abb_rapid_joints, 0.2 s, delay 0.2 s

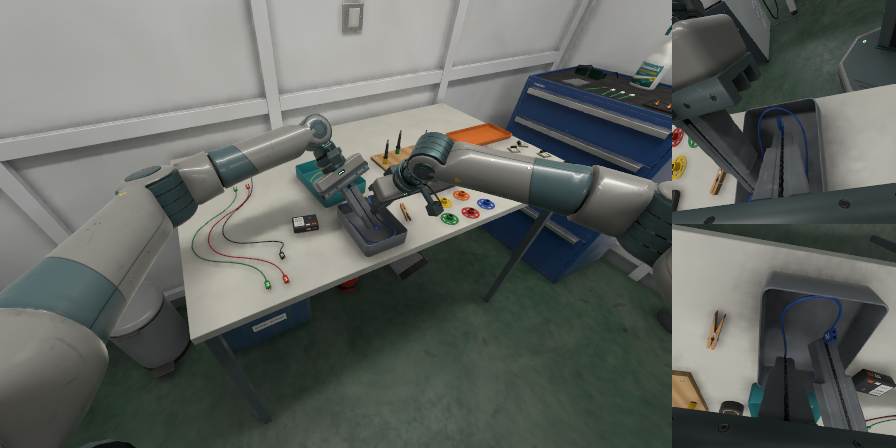R joints 85 23 -90 94 -112 62 -142, 719 26 51, 39 35 -85, -62 78 4, 2. L joints 76 27 -74 75 111 -79 -97, 662 31 49, -23 -60 -77, -67 67 -32, 2. Torso joints 661. Camera 138 17 531, 72 14 -68, 20 -98 0
T_ROB_R: MoveAbsJ [85.3,22.7,-89.5,94.3,-111.6,61.8,-141.7], vmax, fine, tool0;
T_ROB_R: g_MoveTo 1.6;
T_ROB_L: MoveAbsJ [75.7,26.5,-73.9,74.5,111.3,-79.0,-97.3], vmax, fine, tool0;
T_ROB_L: g_MoveTo 1.9;
Set_torso [660.9];

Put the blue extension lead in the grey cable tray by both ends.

T_ROB_R: MoveAbsJ [84.1,22.3,-90.9,93.9,-113.0,60.9,-143.8], vmax, fine, tool0;
T_ROB_R: g_MoveTo 0.0;
T_ROB_L: MoveAbsJ [74.9,26.4,-75.4,74.3,110.1,-77.2,-100.8], vmax, fine, tool0;
T_ROB_L: g_MoveTo 0.0;
